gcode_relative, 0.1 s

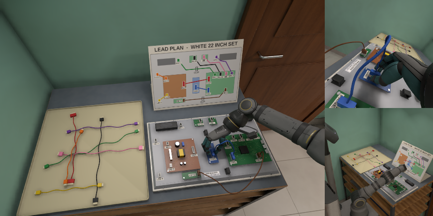R 483 185 899, -43 12 -89, 7 99 10, 18, tips 13 24 104, 18 54 105, 5 54 105. Base. Camera 208 414 1601, 58 -7 -81, -12 -99 0

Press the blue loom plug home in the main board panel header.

G91 G1 X0.0 Y0.0 Z0.0 A0.0 B0.0 C0.0 S19.2
M100 (thumb) -0.2 1.4 0.6
